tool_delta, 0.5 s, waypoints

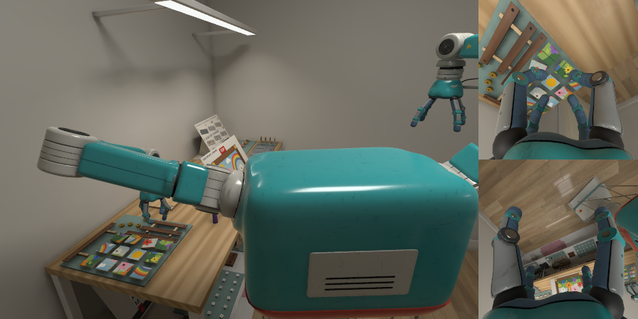R 602 190 766, 0 100 0, -100 0 0, 126, tips 0 -73 123, 72 0 123, 0 72 123, -72 0 123. L -312 485 763, 0 100 -1, 96 0 -28, 49, tips 0 31 123, 31 0 123, 0 -31 123, -31 0 123. Base. Camera 654, -1 35 94, 100 4 0

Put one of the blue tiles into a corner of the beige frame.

R500500500i500500500r500500500 L469428583500500503501i500500501m500500501r500500501 B500500500
